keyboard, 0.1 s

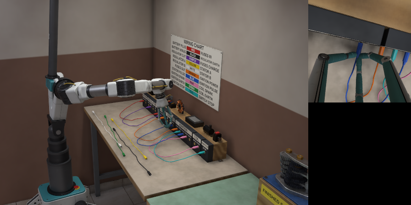R 90 942 2128, 23 97 -1, 11 -4 -99, 2, tips 0 -14 198, 3 1 200, -5 1 201. Base. Camera 997, 0 34 94, 100 0 0

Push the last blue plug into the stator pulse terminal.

> d2 w1 z16 thumb 0 1 -1 index -1 -1 -1 middle 2 -1 -1
